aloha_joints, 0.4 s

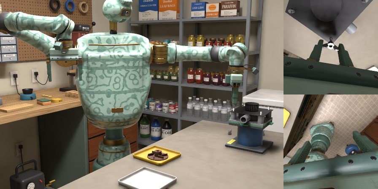R joints 145 54 -123 124 -93 100 -151, 362 -242 332, 0 0 -100, 0 -100 0, 110. L joints 86 79 -78 95 -129 116 44, 423 489 217, -1 -1 -100, 92 -40 -1, 39. Torso joints 374. Base. Camera 1687 -214 493, -96 21 -18, 22 98 0
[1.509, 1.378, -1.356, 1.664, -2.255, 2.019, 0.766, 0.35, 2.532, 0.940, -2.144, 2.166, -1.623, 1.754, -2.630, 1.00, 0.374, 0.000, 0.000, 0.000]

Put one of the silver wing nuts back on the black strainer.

[1.484, 1.380, -1.357, 1.664, -2.242, 1.981, 0.785, 0.30, 2.532, 0.940, -2.144, 2.166, -1.623, 1.754, -2.630, 1.00, 0.374, 0.000, 0.000, 0.000]
